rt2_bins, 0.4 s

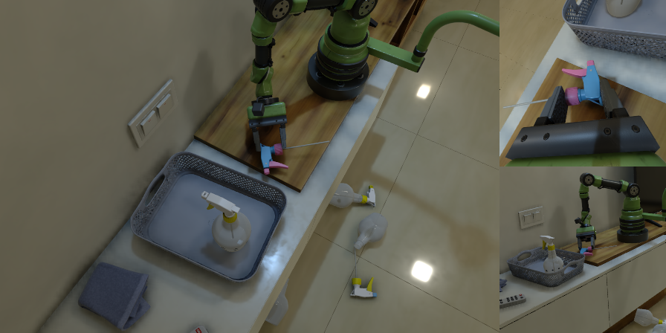R 339 -37 487, 59 51 -63, 58 -81 -11, 54. Camera 855 211 1335, -44 -26 -86, -51 86 0

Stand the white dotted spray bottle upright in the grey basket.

0 125 127 118 129 127 131 115
